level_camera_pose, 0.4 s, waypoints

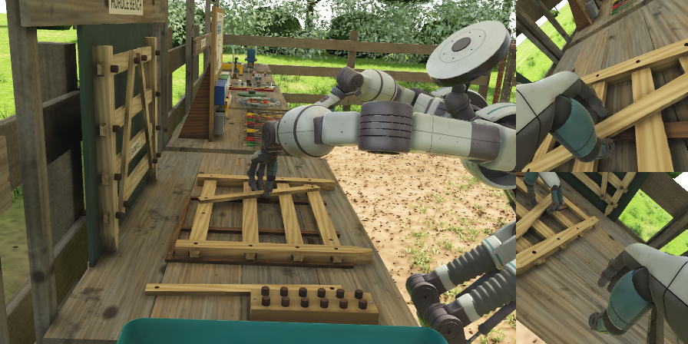R 267 429 1970, 1 100 0, -98 1 -19, 52, tips 21 22 153, 30 94 155, 5 94 155. L 41 542 1599, -3 100 3, 43 4 -90, 43, tips 21 -26 153, 30 -90 155, 6 -89 154. Base. Camera 588, 1 29 96, 100 -5 0
R567607742501600500402501481052t500500500i500500500m500500500 L510635650497600503543504410043t500500500i500500500m500500500 B500500500

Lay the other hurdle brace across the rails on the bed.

R567607743501600500402501481052 L510627645498600503542503409041t500497500i500502500
